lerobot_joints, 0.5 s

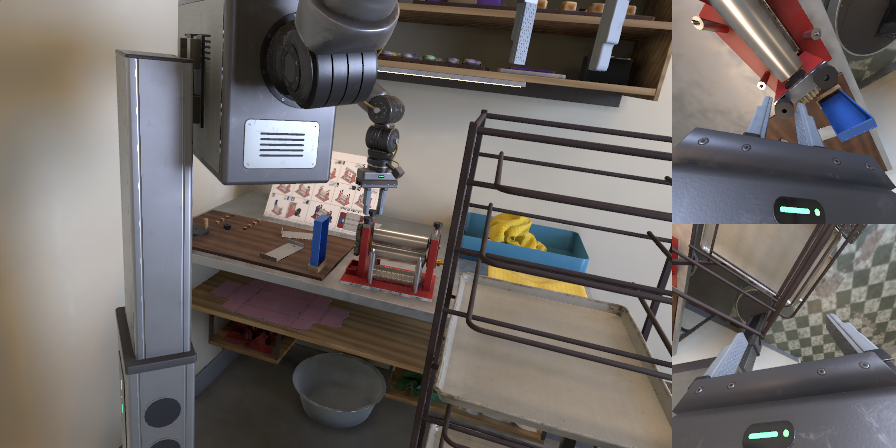R joints 8 139 21 125 -77 56 138, 300 -414 1451, 0 0 -100, 0 -100 0, 110. L joints 94 34 -122 96 -60 0 -125, 522 288 1017, 0 0 -100, -99 11 0, 33. Torso joints 928. Base. Camera -225 -862 1423, 46 83 -32, 89 -45 10
{"right_j1.pos": 8.4, "right_j2.pos": 139.2, "right_j3.pos": 21.1, "right_j4.pos": 125.2, "right_j5.pos": -76.6, "right_j6.pos": 55.5, "right_j7.pos": 138.3, "right_grip.pos": 100, "left_j1.pos": 93.7, "left_j2.pos": 34.1, "left_j3.pos": -121.6, "left_j4.pos": 96.4, "left_j5.pos": -60.4, "left_j6.pos": -0.1, "left_j7.pos": -124.9, "left_grip.pos": 30, "t1.pos": 927.5, "forward.pos": 0.0, "left.pos": 0.0, "turn_left.pos": 0.0}

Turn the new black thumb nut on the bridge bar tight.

{"right_j1.pos": 8.5, "right_j2.pos": 140.2, "right_j3.pos": 21.0, "right_j4.pos": 123.9, "right_j5.pos": -77.3, "right_j6.pos": 56.5, "right_j7.pos": 136.8, "right_grip.pos": 100, "left_j1.pos": 90.1, "left_j2.pos": 36.4, "left_j3.pos": -112.8, "left_j4.pos": 96.3, "left_j5.pos": -67.3, "left_j6.pos": -2.4, "left_j7.pos": -57.4, "left_grip.pos": 30, "t1.pos": 919.9, "forward.pos": 0.0, "left.pos": 0.1, "turn_left.pos": 0.0}
